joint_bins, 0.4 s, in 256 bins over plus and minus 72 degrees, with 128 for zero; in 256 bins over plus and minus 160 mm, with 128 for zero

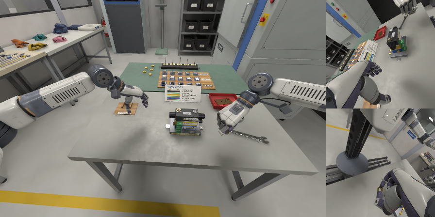R joints 110 66 -118 102 134 -77 -91, 432 -284 103, 0 0 -100, -45 89 0, 5, tips 18 32 107, 18 60 108, 6 45 64, -10 43 57, -21 41 52. L joints 82 43 -78 97 91 -60 -9, 576 102 129, 0 0 -100, -49 87 0, 71, tips 15 -4 125, 21 -89 126, 4 -89 126, -12 -90 122, -28 -92 108. Torso joints 556. Base. Head -2 43. Camera 132 -4 533, 73 -3 -68, -4 -100 0

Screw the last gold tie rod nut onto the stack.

127 106 137 109 136 107 112 0 128 128 128 128 129 129 128 128 128 128 128 128 128 128 128 128 128 128 128 128 128 128 189 128 128 128 128 128 128 128 128 128 128 128 128 128 128 128 128 128 128 128 128 128
